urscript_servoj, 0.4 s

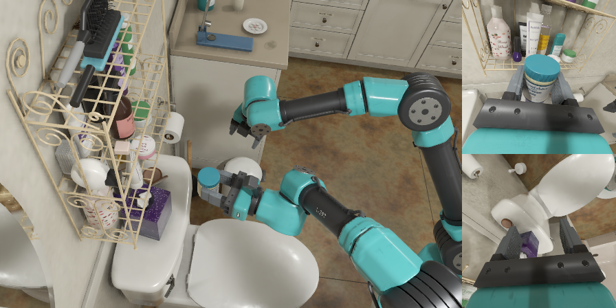R joints -12 34 86 -26 60 122, 693 -225 580, 12 -3 -99, -99 12 -12, 68. L joints -31 27 106 44 -54 -50, 674 56 719, 100 5 0, 5 -100 0, 47. Camera 471 542 1560, 19 -56 -81, -91 -42 8
servoj([-0.2168, 0.5936, 1.5040, -0.4615, 1.0529, 2.1222]) # right
rq_move(70) # right
servoj([-0.5457, 0.4751, 1.8499, 0.7681, -0.9362, -0.8810]) # left
rq_move(127) # left

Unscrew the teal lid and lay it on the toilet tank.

servoj([-0.3425, 0.5937, 1.3794, -0.3593, 1.2937, 2.6278]) # right
servoj([-0.4789, 0.5298, 2.0849, 0.2129, -0.9413, -0.4406]) # left
rq_move(144) # left
